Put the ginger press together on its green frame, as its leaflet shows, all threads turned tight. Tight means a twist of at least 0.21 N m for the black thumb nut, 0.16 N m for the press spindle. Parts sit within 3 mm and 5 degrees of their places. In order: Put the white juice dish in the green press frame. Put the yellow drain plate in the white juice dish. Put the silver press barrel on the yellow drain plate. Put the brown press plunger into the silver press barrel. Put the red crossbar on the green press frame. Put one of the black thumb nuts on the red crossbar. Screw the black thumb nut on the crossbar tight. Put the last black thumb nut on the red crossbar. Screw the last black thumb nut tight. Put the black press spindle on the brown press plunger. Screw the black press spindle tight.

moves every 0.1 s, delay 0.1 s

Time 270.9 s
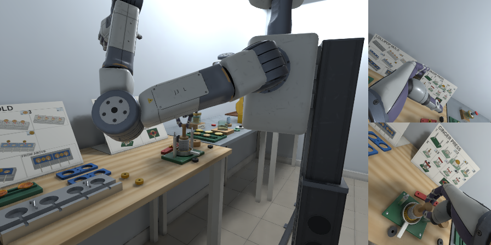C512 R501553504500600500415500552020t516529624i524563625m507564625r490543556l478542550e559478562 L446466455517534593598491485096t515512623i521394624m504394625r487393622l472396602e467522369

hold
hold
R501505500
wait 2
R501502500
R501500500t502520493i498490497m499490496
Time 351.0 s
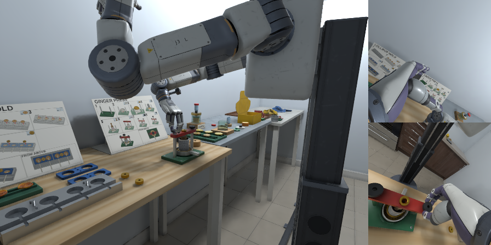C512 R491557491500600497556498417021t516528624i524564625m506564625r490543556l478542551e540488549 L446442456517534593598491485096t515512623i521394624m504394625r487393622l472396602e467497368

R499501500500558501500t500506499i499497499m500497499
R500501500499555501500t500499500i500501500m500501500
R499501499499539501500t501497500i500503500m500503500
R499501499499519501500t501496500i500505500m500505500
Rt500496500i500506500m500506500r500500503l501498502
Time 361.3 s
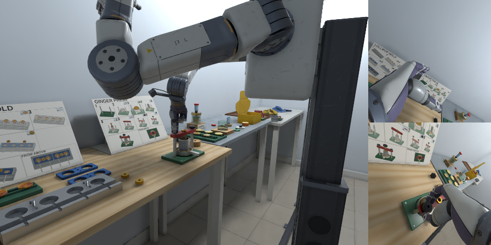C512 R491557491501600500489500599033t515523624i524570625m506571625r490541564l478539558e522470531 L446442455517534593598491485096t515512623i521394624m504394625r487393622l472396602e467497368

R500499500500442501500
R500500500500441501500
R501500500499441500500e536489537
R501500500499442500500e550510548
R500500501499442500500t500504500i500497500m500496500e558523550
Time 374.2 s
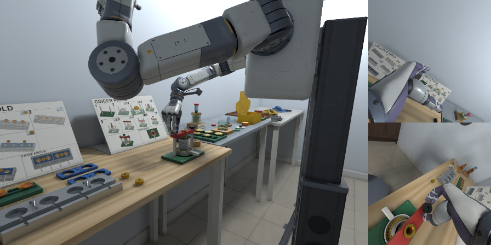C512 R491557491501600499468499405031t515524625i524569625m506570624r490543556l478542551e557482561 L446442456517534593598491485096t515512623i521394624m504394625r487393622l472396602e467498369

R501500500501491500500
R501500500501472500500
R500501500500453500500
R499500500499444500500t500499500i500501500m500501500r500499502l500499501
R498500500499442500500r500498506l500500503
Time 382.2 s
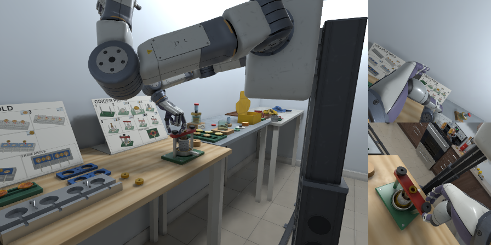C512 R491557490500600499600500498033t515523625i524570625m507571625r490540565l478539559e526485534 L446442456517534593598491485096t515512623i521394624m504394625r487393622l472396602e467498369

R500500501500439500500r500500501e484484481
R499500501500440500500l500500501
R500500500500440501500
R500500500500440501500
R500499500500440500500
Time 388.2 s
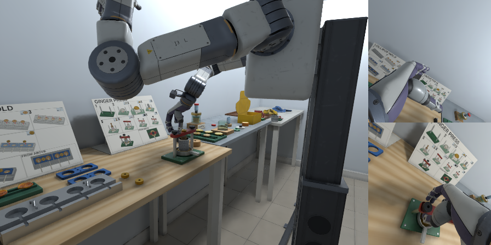C512 R491557491500600500430500572037t515521624i524572625m507573625r490540566l479539559e536483547 L446442456517534593598491485096t515512623i521394624m504394625r487393622l472396602e467498369

Rr500500501
R499500499l500500501
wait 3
R500486501
R500475504500499500500t500493500i500507500m500507500
R500478519501494499500t500487500i500513500m500513500
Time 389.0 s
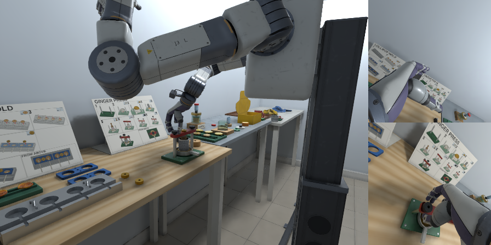C512 R491556491500600500430501572037t515521624i524572625m507573625r490540566l479539560e536482547 L446442456517534593598491485096t515512623i521394624m504394625r487393622l472396602e467498369

R502493535503489497500
R503503549504485497500
R504505555504484497500
R504505557504483497500
R503505556505483498500
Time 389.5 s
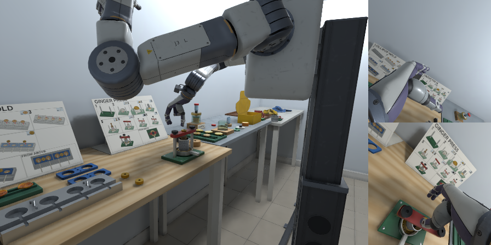C512 R491552510504600505417500556063t514508624i524585625m507585625r490540566l479539560e554472561 L446442456517534593598491485096t515512623i521394624m504394625r487393622l472396602e467498369

R503505556505483498500
R504506556505483498500
R504510555505483498500
R504517552505483498500
R503526548505483498500e527511505
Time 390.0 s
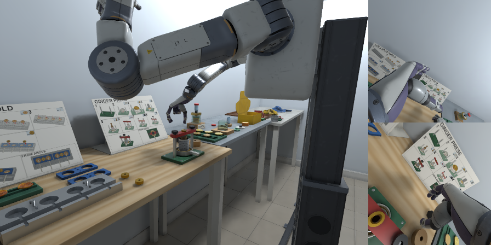C512 R493555535505599514406500533063t514508624i524585625m507585625r490540566l479539560e571469568 L446442455517534593598491485096t515512623i521394624m504394625r487393622l472396602e467498369

R503533545506483499500e525520504
R503538541506483499500e518523502
R504537538505484500500e513522500
R503532530504488500500e506518499
R502525520503492500500
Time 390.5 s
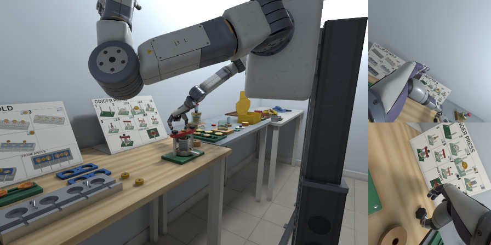C512 R493570556502597524400501505063t514508624i524585625m507585625r490540566l479539560e581477570 L446442456517534593598491485096t515512623i521394624m504394625r487393622l472396602e467498369

R500514509
R500506503
hold
hold
hold
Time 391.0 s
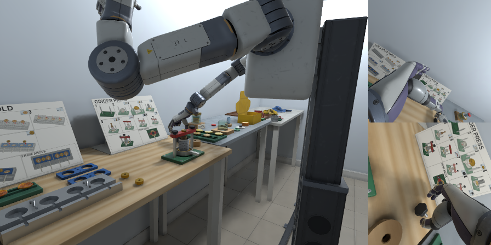C512 R494576562500596526400501498063t514508624i524585625m507585625r490540566l479539560e581480569 L446442456517534593598491485096t515512623i521394624m504394625r487393622l472396602e467498368

R500509501
R500518502e498513498
R500524503e499520497
R500522503e500518497
R500515502
hold
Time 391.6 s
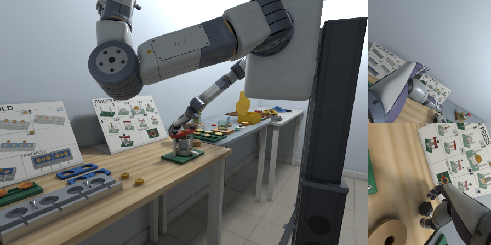C512 R494585563500597526400501499063t514508624i524585625m507585625r490540566l479539560e580487568 L446442456517534593598491485096t515512623i521394624m504394625r487393622l472396602e467498369

hold
Rt501506500i500494500m500495500
hold
Rt500506500i500494500m500495500
Rt500505500i500495500m500495500
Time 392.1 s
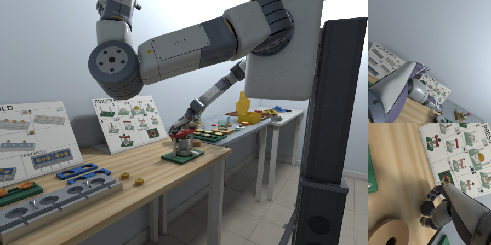C512 R494586563500596526400501499054t515512624i524581625m507582625r490540566l479539560e580487568 L446442456517534593598491485096t515512623i521394624m504394625r487393622l472396602e467498369

Ri500495500m500495500
Rt500503500i500495500m500495500
Rt500504500i500495500m500495500
Ri500496500m500495500
Rt500499500i500496500m499500500
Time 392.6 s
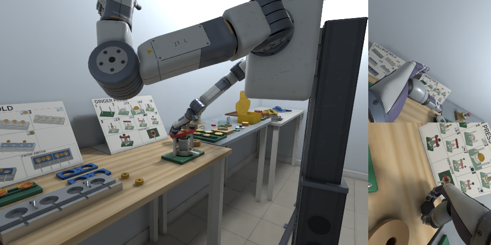C512 R494586563500597526400501499042t515517624i524573625m507575625r490540566l479539560e580487568 L446442456517534593598491485096t515512623i521394624m504394625r487393622l472396602e467498369

Rt500503500i499499500m500498499
Rt501512498i499496499m500494498r500500498l500500498
Rt501520496i499493498m500491497r500500497l501500497
R500498500t501522495i499491498m500490497
R500486500499500500500i499492499m500487497r500500497l501501497
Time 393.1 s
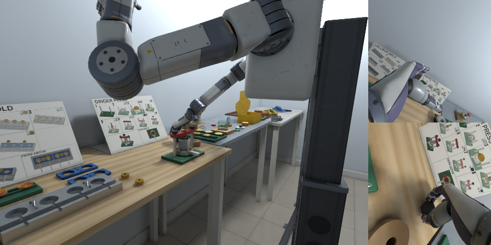C512 R494586563500597526400501499036t516520624i524569625m506574625r490540564l479539558e580487568 L446442456517534593598491485096t515512623i521394624m504394625r487393622l472396602e467498369

R500472498497500500500m500485496r500500497
R500462493492501501500r500500497l500500498
R502461486486501501500i499494498m499485495r500500497l500500498
R502461482482502501500
R502463481480502500500r500501497l500501498
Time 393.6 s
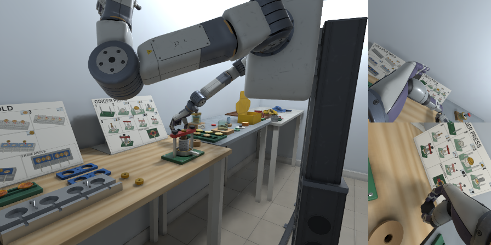C512 R494573560500599517400500499035t516521624i524568625m506574626r491540560l479540554e584479570 L446442456517534593598491485096t515512623i521394624m504394625r487393622l472396602e467498369

R502464480480502500500
R502464480480502500500
R502467478479502501500t500519496r499501499l500501499e516491501
R503471476479502501500e517500501
R504476472479502501500
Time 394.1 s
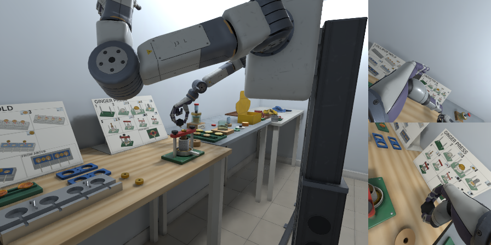C512 R495555548499598481400500503035t516521624i523568625m506574626r490542557l479541552e592469571 L446442456517534593598491485096t515512623i521394624m504394625r487393622l472396602e467498369

R504480469480502501500t499519496r500501499l500501499
R504486465480502501500
R504489462480502501500e513521498
R505491461480502502500e515530497
R506491462480502502500e517532496
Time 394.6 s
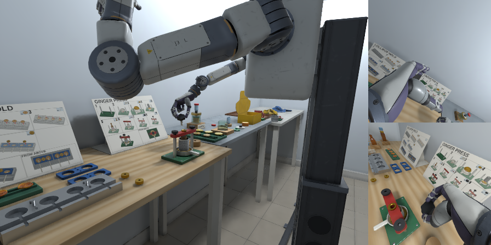C512 R497547533497588453400500506035t515521624i523568625m506574626r490542556l478542551e597472571 L446442456517534593598491485096t515512623i521394624m504394625r487393622l472396602e467498369

R506490462479502502500e515530495
R505490463480502502500e512529494
R504491463480502502500e512530493
R503492465482502502500e511530492
R503501473486502501500e509532490
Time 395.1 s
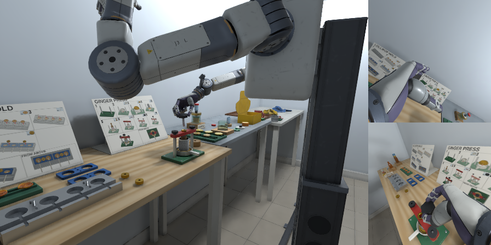C512 R500542514493568427400500509035t515521624i523568625m506574626r490542556l478542551e604487568 L446442456517534593598491485096t515512623i521394624m504394625r487393622l472396602e467498369

R502508483491501501500e507531489
R501509493e505522492
hold
R500501500
hold
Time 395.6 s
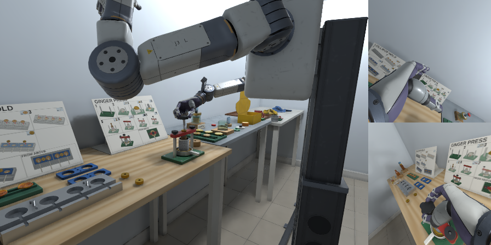C512 R501543506491557418401500511035t515521624i523568625m506574626r490542556l478542551e607499565 L446442456517534593598491485096t515512623i521394624m504394625r487393622l472396602e467498369

Rt500520495i500495499
hold
hold
R500499499501500503500e506512494
R501500500502500505500e512525487
R502505499502500505500e514532483
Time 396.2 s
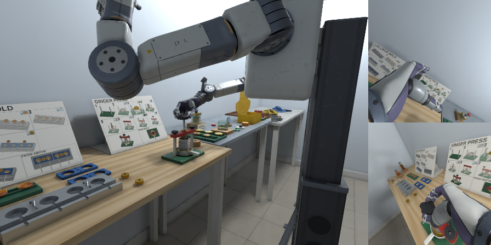C512 R501543506491558419401499511035t515521624i524568625m506574626r490542556l478542551e607500564 L446442456517534593598491485096t515512623i521394624m504394625r487393622l472396602e467498369

R502508501e511530483
R501507501501500502500e506520488
Re503509494
hold
hold
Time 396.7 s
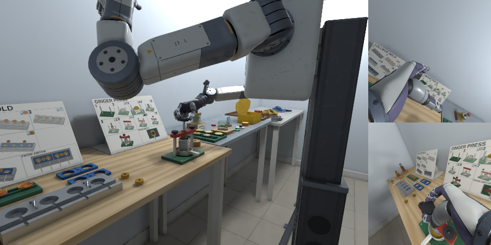C512 R502545506487559420401493511035t514521624i524567625m506574626r490542556l478542551e612511558 L446442456517534593598491485096t515512623i521394624m504394625r487393622l472396602e467498369

hold
R501501500500508499500
R502501499500516499500
R503501499500520500500e515487502
R503501498500519500500t500518496i499496499m500486495
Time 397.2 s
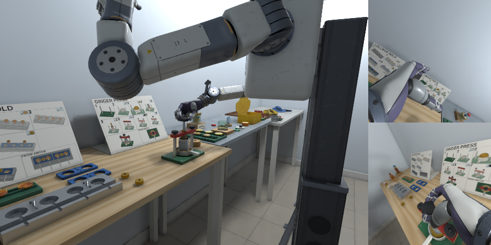C512 R502545506478559422403494523035t514521624i524567625m506574626r490542556l478542551e614508559 L446442456517534593598491485096t515512623i521394624m504394625r487393622l472396602e467498369

R502500498500514500500t500508499i500498500m500494499
Rt500499500i500501500m500501500
Rt500497500i500503500m500502500
Rt500495500i500505500m500504500
Rt500490500i500512500m500509499r500498502l500499501
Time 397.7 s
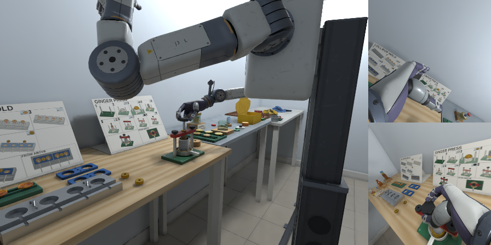C512 R502545506466559427408494538041t514518624i524570625m506577626r490542556l478542551e619509557 L446442456517534593598491485096t515512623i521394624m504394625r487393622l472396602e467498369

Rt501493500i500511500m500507499r500498506l501498505
Ri500508500m500503499l500499503
Rm500499500l501498505
Rr500500502l500499504
Ri499501500r500500502
